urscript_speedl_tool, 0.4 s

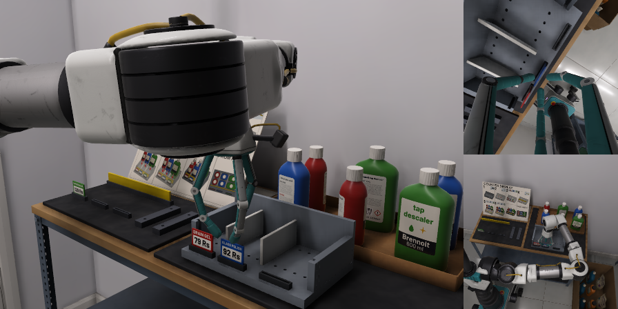R -5 336 744, -1 100 0, -65 -1 -76, 27, tips 0 -20 199, 17 10 199, -17 10 199. Base. Camera 1232, 0 26 97, 100 0 0

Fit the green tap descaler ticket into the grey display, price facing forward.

speedl(in_tool([-0.161, -0.015, -0.075, 0.00, 0.00, 0.00]), a=5)
rq_move(215)
set_thumb([0.000, 0.000, 0.000])
set_index([0.000, 0.000, 0.000])
set_middle([0.000, 0.000, 0.000])
set_base([0.000, 0.000, 0.000])
